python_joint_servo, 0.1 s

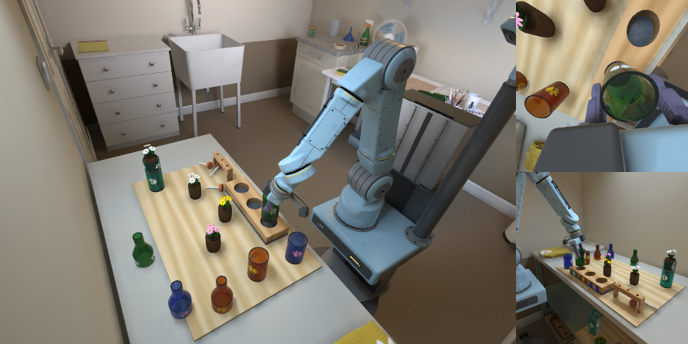R joints 6 10 2 136 -47 29 75, 420 -79 141, 21 -28 -94, -79 -62 0, 57. Torso joints 442. Base. Camera 790 405 762, -44 -65 -62, -85 52 6
arm.servo_j([0.111, 0.168, 0.036, 2.379, -0.819, 0.509, 1.308])
arm.gripper.move(0.057)
torso.move(0.442)
base.move(0.000, 0.000, 0.000)

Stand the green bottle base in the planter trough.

arm.servo_j([0.102, 0.176, 0.030, 2.385, -0.837, 0.497, 1.335])
arm.gripper.move(0.052)
